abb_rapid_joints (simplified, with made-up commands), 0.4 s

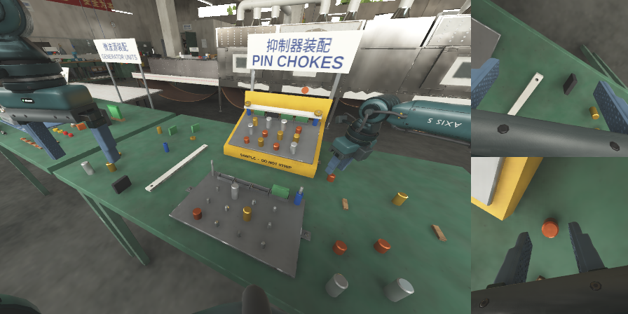R joints 112 47 -113 84 -76 76 8, 553 -278 904, 15 7 -99, 44 -90 1, 44. L joints 144 69 -112 112 119 -110 45, 340 327 1060, 0 0 -100, 0 100 0, 110. Torso joints 281. Base. Head 6 34. Camera 117 9 1227, 82 8 -57, 10 -99 0
T_ROB_R: MoveAbsJ [111.6,46.8,-113.1,84.4,-76.4,75.5,8.1], v10, fine, tool0;
T_ROB_R: g_MoveTo 43.6;
T_ROB_L: MoveAbsJ [144.3,68.9,-111.6,112.4,119.1,-110.0,45.0], v10, fine, tool0;
T_ROB_L: g_MoveTo 110.0;
Set_torso [280.9];
Set_base [0.0,0.0,0.0];
Set_head [5.8,34.5];

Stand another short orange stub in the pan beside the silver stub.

T_ROB_R: MoveAbsJ [111.1,47.0,-113.2,84.6,-76.8,74.8,8.6], v10, fine, tool0;
Set_base [0.0,-0.1,0.0];
